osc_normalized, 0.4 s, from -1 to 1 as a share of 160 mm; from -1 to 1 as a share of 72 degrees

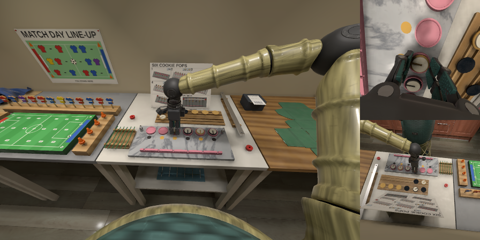R 594 49 45, 1 0 -100, 100 -3 1, 43. Camera 134 3 503, 75 3 -66, 4 -100 0

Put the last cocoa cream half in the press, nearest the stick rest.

[-0.001, 0.000, 0.016, 0.000, 0.000, 0.000, -0.03]
